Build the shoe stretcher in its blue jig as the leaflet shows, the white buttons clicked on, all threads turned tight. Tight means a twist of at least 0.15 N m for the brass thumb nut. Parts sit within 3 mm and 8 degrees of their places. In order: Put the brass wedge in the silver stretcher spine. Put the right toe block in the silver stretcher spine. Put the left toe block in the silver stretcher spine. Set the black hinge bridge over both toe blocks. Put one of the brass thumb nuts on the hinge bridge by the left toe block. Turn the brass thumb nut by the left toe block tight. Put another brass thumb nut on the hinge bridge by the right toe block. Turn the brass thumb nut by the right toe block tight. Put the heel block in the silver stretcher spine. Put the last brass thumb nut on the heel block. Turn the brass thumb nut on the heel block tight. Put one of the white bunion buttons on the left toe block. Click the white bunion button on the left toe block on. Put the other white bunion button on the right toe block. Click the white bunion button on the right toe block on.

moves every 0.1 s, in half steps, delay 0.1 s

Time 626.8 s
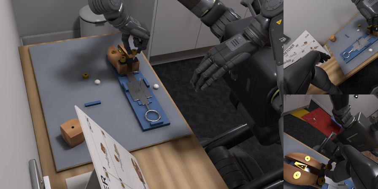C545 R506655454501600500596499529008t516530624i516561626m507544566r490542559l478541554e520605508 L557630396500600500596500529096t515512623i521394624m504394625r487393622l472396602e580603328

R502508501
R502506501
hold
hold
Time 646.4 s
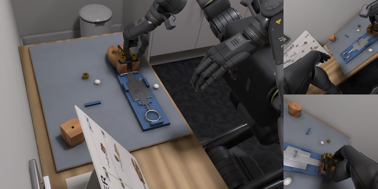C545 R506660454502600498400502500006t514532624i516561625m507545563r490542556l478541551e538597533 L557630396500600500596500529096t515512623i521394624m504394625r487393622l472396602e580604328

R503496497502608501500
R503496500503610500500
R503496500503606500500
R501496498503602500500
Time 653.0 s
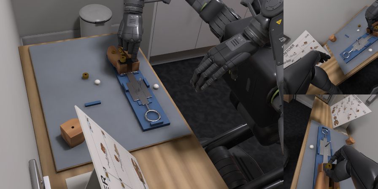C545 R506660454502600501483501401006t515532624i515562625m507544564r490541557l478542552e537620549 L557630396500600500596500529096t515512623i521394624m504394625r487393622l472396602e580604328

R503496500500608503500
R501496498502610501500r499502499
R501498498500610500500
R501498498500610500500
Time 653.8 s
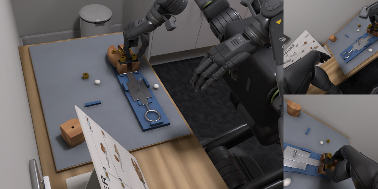C545 R506660454500600499400501501007t515532624i515561625m507545563r490543556l478542551e536600533 L557630396500600500596500529096t515512623i521394624m504394625r487393622l472396602e580604328

R501498498500608500500
R503498500500610500500
R503498500498608499500
R503498500498602499500
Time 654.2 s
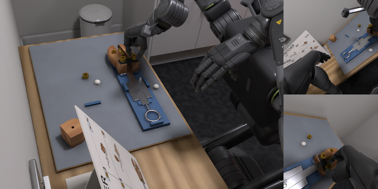C545 R506660454499600499424500565007t514531624i515561625m507545563r490543556l478542551e533591514 L557630396500600500596500529096t515512623i521394624m504394625r487393622l472396602e580604328

R501498498498590499500t504511497
R503498500498572499500
R503498500498550499500
hold
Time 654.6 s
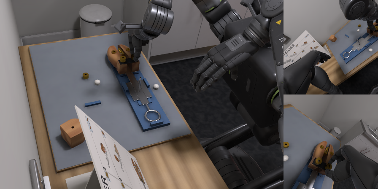C545 R506660454498600499473500596007t514532624i515561625m507545563r490543556l478542551e530590503 L557630396500600500596500529096t515512623i521394624m504394625r487393622l472396602e580604328

R501498498
hold
hold
R501496498500502500500t502506499i501495499
R501496498500500500500t500501500i500499500
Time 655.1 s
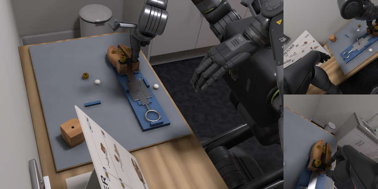C545 R506660454498600499483501599007t515532624i515561625m507545563r490543556l478542551e530591501 L557630396500600500596500529096t515512623i521394624m504394625r487393622l472396602e580604328

R501492498501484498500t500499500i500501500
R502488501501462498500t500498500e509494518
R502484501501434498500t500497500i500501500e512494536
R503484503500412500500t500497500i500501500e514500555
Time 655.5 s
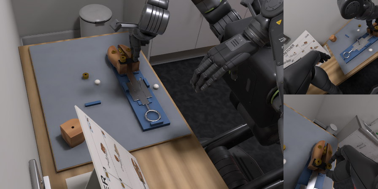C545 R506659454499600500474500597009t515531624i515564626m507545563r490543556l478542551e530590502 L557630396500600500596500529096t515512623i521394624m504394625r487393622l472396602e580604328

R503490500501394498500e510512576
R502496501501382498500i500502499m500499504r500498504l501498502e512526593
R502498501501376498500t500499500l500499503
R502498501500372500500m500499508r500498507l501498505
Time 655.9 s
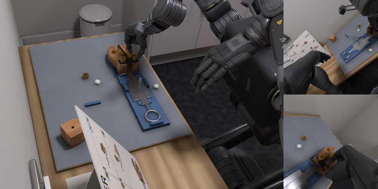C545 R506657454501600500421501562012t515528624i515565626m507545564r490542557l478541552e532592515 L557630396500600500596500529096t515512623i521394624m504394625r487393622l472396602e580604328

R502498501500372500500m499500505l500499504e505592623
R502500501500372500500m499501504r500500504l500500502
R502500501499376502500m500500502r500500502l500500502
R502498501499382502500m500500502r500500502
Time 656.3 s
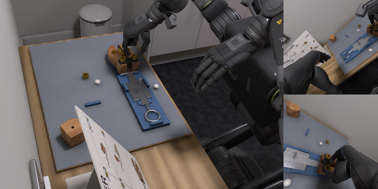C545 R506657454501600501401501483013t515527624i515567625m506544571r490541563l478540557e534606537 L557630396500600500596500529096t515512623i521394624m504394625r487393622l472396602e580604328

R502498501499384502500m500500502e521570559
R502498501498386499500m500500502r500500501l501500501
R501498498498388499500m500500502l501500501e487560513
R501498498498386499500e461572491
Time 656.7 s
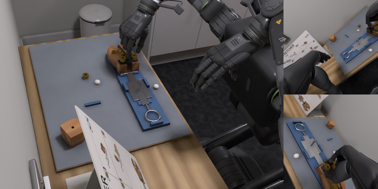C545 R506657454499600502440501420013t515527624i515567625m506544573r490541565l478539558e537620549 L557630396500600500596500529096t515512623i521394624m504394625r487393622l472396602e580604328

R501500498498382499500
R502500501500376497500
R501498498500372500500
R503496497500370500500
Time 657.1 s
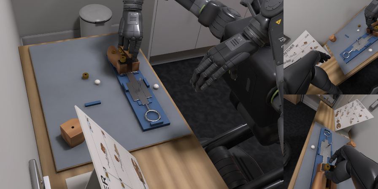C545 R506657454499600501511501401013t515527624i515567625m506544574r490541566l479539559e529631545 L556630396500600500596500529096t515512623i521394624m504394625r487393622l472396602e580604328

R504498498500370500500e437504409
R504500498501370498500e442494400
R504504498500376500500
R503506497502388501500e462492411
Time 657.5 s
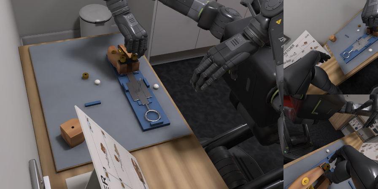C545 R506657454499600499581500442013t515527624i515567625m506544574r490541566l479539559e518632530 L557630396500600500596500529096t515512623i521394624m504394625r487393622l472396602e580604328

R501508498502402501500e477470427
R503506500504416501500e494434441
R504506501504430501500e507416454
R503504503502454501500e509434471
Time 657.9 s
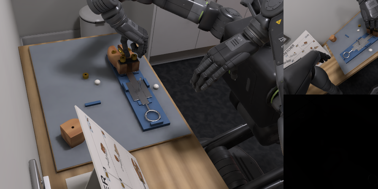C545 R506659454500600499600500504013t515527624i515567625m506544574r490541566l479539559e513627516 L557630396500600500596500529096t515512623i521394624m504394625r487393622l472396602e580603328

R500502503500478500500
R502500501500494500500
hold
hold
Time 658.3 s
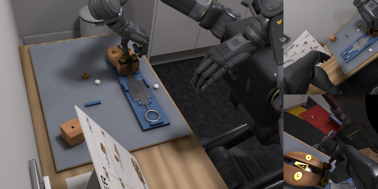C545 R506660454500600499597500525013t515527624i515567625m506544574r490541566l479539559e515619512 L557630396500600500596500529096t515512623i521394624m504394625r487393622l472396602e580604328

Rt501503500i500498500
Rt501504500i500497500
Rt500504500
Rt500503500i500497500
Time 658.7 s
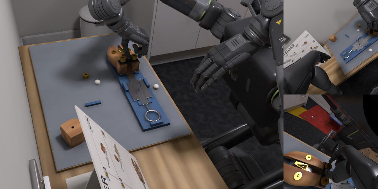C545 R506660454500600500597500525009t515530624i515565625m506544574r490541566l479539559e515619512 L557630396500600500596500529096t515512623i521394624m504394625r487393622l472396602e580604328

R500498500500506500500t500498500i500497500
R502498501500522500500i500497500
R502498501500544500500t500501500i500499500
R502498501499568502500t500507499i500496499m500500499r500500499
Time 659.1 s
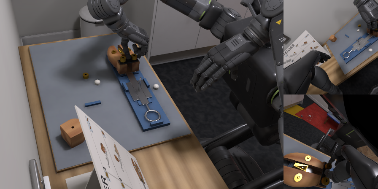C545 R506660454500600500599500517010t515529624i515563625m506544574r490541566l479539559e515619513 L557630396500600500596500529096t515512623i521394624m504394625r487393622l472396602e580604328

R502498501499588502500t501511497i501492497m500500497r500500497l500500497
R502498501500602500500t501511497i501490497
R503498500500602500500i501489497m500500497r500500497
R503496500500582500500m500500497r500500497l501501498
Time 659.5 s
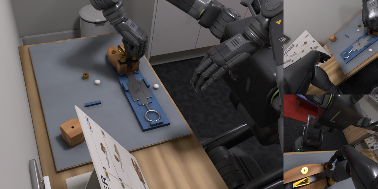C545 R506660454500600500592500460006t515532624i515562625m506544572r490540563l478540556e518621524 L557630396500600500596500529096t515512623i521394624m504394625r487393622l472396602e580604328

R503496500500556500500i502490497m500500497l501501498
R501498498500540500500t502510497m500500497r500500497l501501498
R501498498499536502500m500500497l500500498
R503496500499536502500m500500497r500501497l500500498
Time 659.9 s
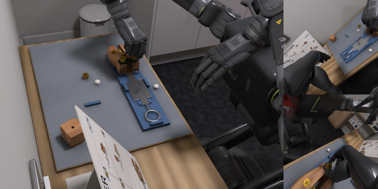C545 R506660454500600501571501429006t515532624i516562625m507544568r490540560l479541554e523622533 L557630396500600500596500529096t515512623i521394624m504394625r487393622l472396602e580604328

R502496501499536502500
R502498501500546500500m500500497r500501498l500501498
R502498501500570500500
R502498501500594500500
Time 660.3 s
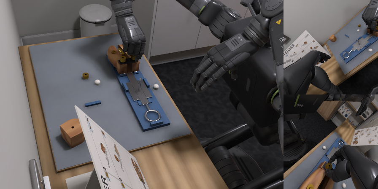C545 R506660454500600501548501412006t515532624i516562625m507544564r490541557l478541551e527623539 L557630396500600500596500529096t515512623i521394624m504394625r487393622l472396602e580604328

R503496500500606500500i501490497m500501499r500501499
R503496500500608500500
R503498500500606500500
R501498498499608502500
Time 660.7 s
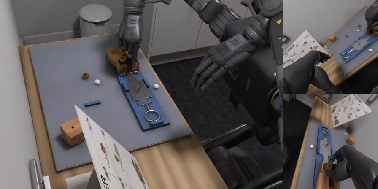C545 R506660454501600501483501401007t515532624i516562625m507545563r490542556l478542551e535622548 L557630396500600500596500529096t515512623i521394624m504394625r487393622l472396602e580604328

R501496498499608502500
R501496498500608500500
R501496498500608500500
R501496498500608500500
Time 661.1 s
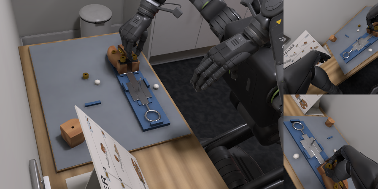C545 R506660454501600501424501435007t515532624i516562625m507545563r490542556l478542551e538617549 L557630396500600500596500529096t515512623i521394624m504394625r487393622l472396602e580604328

R501496498500610500500
R501496498500610500500
R501496498500608500500
R501496498500608500500
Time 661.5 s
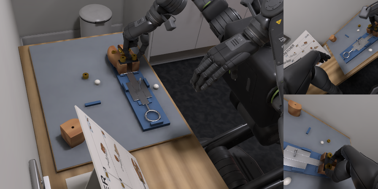C545 R506660454501600499400501500007t515532624i516562625m507545563r490542556l478542551e534604536 L557630396500600500596500529096t515512623i521394624m504394625r487393622l472396602e580604328

R501496498500610500500
R501498498501610498500
R503498500501608498500
R503498500501604498500
